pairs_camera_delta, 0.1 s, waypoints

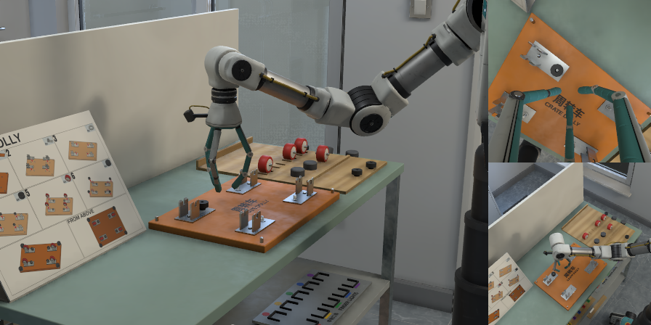R -50 53 1872, -2 96 27, 37 -24 90, 41, tips 0 -27 199, 24 13 199, -23 13 199. Base. Camera 636, 0 -96 -27

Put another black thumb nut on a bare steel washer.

position x=+98 y=-21 z=+75 rotation rx=+0.0 ry=+0.0 rz=-0.6 grip=+1 thumb thumb_x=+0 thumb_y=+1 thumb_z=+0 index index_x=+0 index_y=+0 index_z=+0 middle middle_x=-1 middle_y=+0 middle_z=+0 | base forward=+0 left=+0 turn_left=+0.0
